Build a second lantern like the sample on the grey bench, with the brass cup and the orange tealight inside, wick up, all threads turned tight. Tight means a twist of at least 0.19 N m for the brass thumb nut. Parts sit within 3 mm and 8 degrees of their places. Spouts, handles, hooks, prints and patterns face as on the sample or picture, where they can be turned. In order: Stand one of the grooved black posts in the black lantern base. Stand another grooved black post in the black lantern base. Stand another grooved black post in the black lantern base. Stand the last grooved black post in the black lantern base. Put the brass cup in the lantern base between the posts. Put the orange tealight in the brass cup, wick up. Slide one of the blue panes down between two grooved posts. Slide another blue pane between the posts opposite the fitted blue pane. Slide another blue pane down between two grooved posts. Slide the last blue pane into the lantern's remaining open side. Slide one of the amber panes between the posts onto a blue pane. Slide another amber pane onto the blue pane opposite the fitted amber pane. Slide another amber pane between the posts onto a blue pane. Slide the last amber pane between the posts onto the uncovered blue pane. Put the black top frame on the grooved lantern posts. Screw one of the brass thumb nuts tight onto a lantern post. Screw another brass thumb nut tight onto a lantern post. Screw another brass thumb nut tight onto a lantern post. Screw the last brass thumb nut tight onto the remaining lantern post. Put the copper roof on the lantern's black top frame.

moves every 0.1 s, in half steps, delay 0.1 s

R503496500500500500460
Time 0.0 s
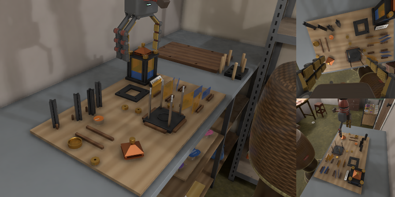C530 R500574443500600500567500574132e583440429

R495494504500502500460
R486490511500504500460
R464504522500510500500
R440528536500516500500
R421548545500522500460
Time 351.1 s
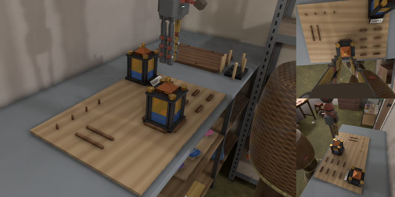C530 R524574443501600500558499581029e599434428

done
